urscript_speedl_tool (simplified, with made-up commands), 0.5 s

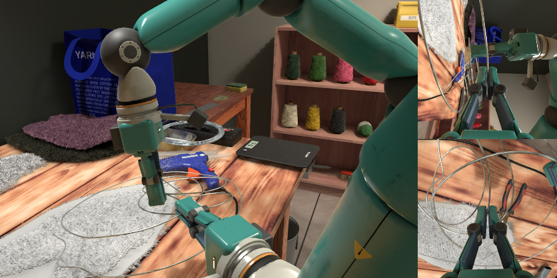R -94 299 500, 14 98 -11, -6 -11 -99, 2. L -37 274 416, -54 0 84, 0 -100 -1, 1. Camera 446, -1 37 93, 100 2 0

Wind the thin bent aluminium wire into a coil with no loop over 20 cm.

right: speedl(in_tool([-0.015, -0.036, -0.004, -0.01, -0.04, 1.05]), a=5)
right: rq_move(255)
left: speedl(in_tool([0.000, 0.000, 0.000, 0.00, 0.00, 0.00]), a=5)
left: rq_move(255)
